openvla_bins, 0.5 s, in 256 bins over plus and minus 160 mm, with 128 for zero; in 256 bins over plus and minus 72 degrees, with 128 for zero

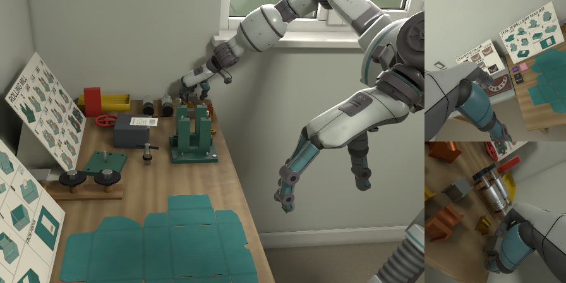R -81 -187 1908, -11 56 82, -99 3 -15, 36, tips 22 19 154, 22 97 155, 8 54 93. L 175 72 712, -5 88 47, 94 -12 33, 119, tips 21 13 152, 30 -130 154, 6 -130 154. Base. Camera 758, 5 -88 -47

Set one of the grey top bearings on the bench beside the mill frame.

128 128 128 128 128 128 57 127 133 128 128 124 128 128 128 128 128 128 128 128 128 128 255 128 128 128 128 128 128 128 128 128 128 128 128
